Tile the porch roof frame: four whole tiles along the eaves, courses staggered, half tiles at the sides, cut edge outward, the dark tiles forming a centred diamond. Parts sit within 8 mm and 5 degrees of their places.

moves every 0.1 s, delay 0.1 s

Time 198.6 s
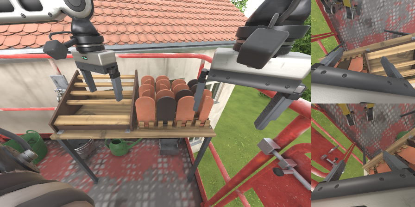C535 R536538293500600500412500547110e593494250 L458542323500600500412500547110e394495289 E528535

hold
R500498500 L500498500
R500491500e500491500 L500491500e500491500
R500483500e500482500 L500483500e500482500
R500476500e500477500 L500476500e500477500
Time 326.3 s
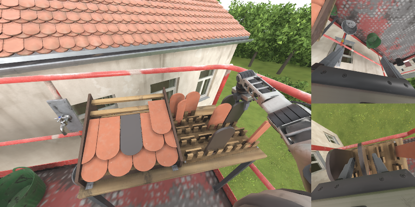C537 R633601377540591507518500402052e598554302 L369548268467593518426487434110e379507187 E479537

R500500500500500500462
hold
hold
hold
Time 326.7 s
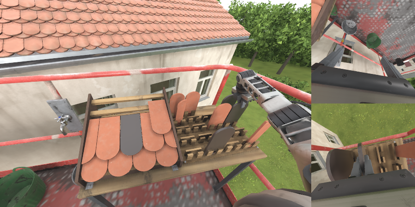C537 R633601377540591507518500402010e598554302 L369548268467593518426487434110e379507187 E479537

R500498500
R500489500
R500478500
R500466500
R499458499
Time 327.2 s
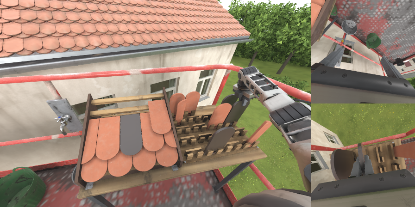C537 R632595377540591507518500402010e598553302 L369548268467593518426486434110e379507187 E479537

R499453500502501499500
R498450500505501498500
R495448500507500497500
R491446499509499496500
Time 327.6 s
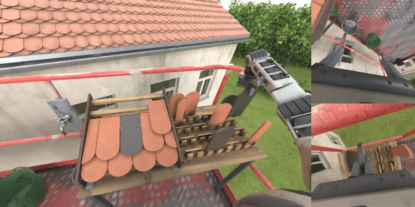C537 R632575377541590511517504402010e600547302 L369548268467593518426486434110e379507187 E479537

R484446499512499495500
R477450499514498495500
R469457499516497496500
R462465500517496497500
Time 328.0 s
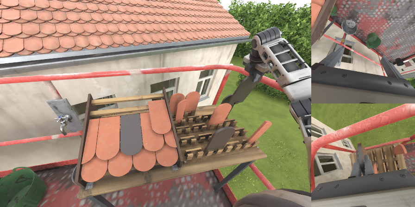C537 R624554376547584528520520404010e604543299 L369548268467593518426486434110e379507187 E479537

R456474499518495498500
R452481499518494499500
R450488498518493501500
R448494498518493502500
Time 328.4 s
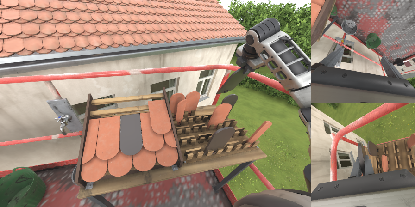C537 R608544376547574549527541413010e607544295 L369548268467593518426486434110e379507187 E479537

R446499497517493503500e499516496
R444502496517493505500e495517500
R444505495517493506500e492520501
R445508494516494506500e491521502
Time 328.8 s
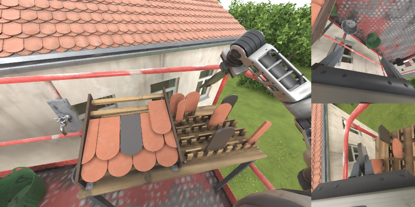C537 R582544374536559572533565431010e607550293 L369549268467593518426486434110e379507187 E479537

R446510493515495506500e487521505
R447512492515495506500e484525505
R447513491514495507500
R448515489513495507500
